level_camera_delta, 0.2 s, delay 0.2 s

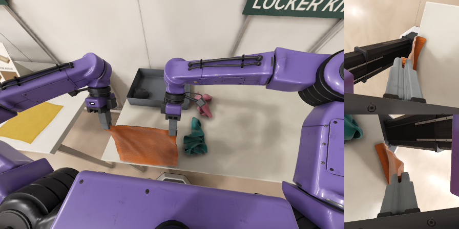R 2 410 186, -6 84 -53, -9 -54 -84, 3. L -258 410 213, -6 84 -54, 9 54 84, 3. Base. Head 7 57. Camera 1486, 0 84 54, 100 0 0

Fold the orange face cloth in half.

R507559563504500500499 L506559563504500499498 B500500500 E500500
